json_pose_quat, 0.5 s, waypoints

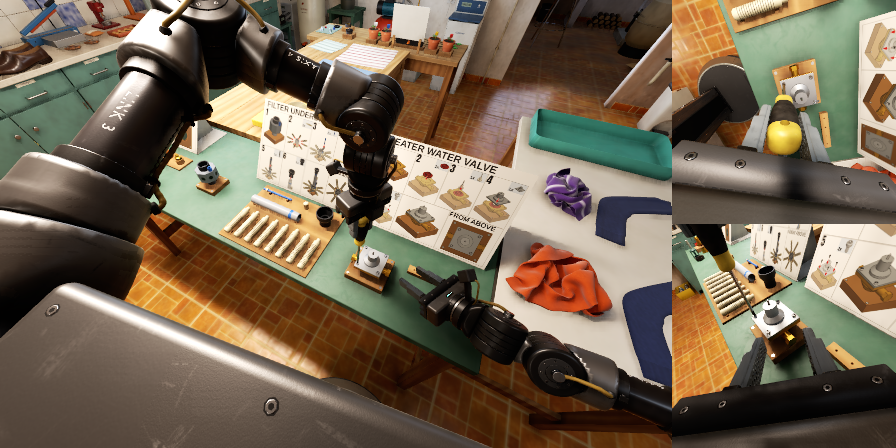R 448 -65 132, 55 72 -43, 79 -61 0, 46. L 479 84 234, 0 -1 -100, 80 -60 0, 33. Base. Camera 120 24 706, 58 20 -79, 32 -95 0
{"right": {"position": [0.448, -0.065, 0.132], "rotation": [0.236, -0.758, -0.371, -0.481], "gripper": 0.046}, "left": {"position": [0.479, 0.084, 0.234], "rotation": [0.003, 0.896, 0.445, -0.002], "gripper": 0.033}, "base": [0.000, 0.000, 0.000]}

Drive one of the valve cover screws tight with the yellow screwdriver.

{"right": {"position": [0.449, -0.065, 0.132]}, "left": {"position": [0.480, 0.081, 0.231], "rotation": [0.002, 0.997, -0.081, 0.001], "gripper": 0.000}}
